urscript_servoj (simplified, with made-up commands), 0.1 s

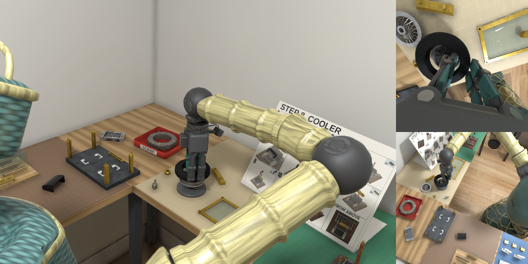R joints 128 48 59 109 112 82 -60, 694 -228 94, 1 -1 -100, -92 -39 0, 29. Torso joints 422. Camera -397 -453 820, 87 18 -47, 23 -97 6
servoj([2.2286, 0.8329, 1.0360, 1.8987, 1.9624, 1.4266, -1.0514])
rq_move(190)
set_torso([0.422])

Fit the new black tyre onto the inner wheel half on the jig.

servoj([2.2190, 0.8360, 1.0290, 1.9077, 1.9489, 1.4108, -1.0462])
rq_move(252)
